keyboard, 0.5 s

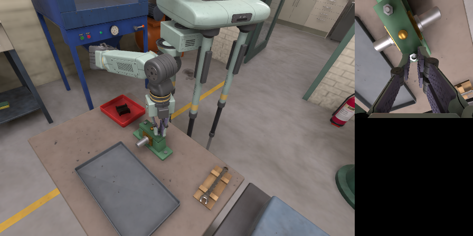R -24 499 460, 0 100 0, 95 0 32, 12. Base. Camera 620, 6 69 73, 100 -8 0

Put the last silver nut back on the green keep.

> f5 x4
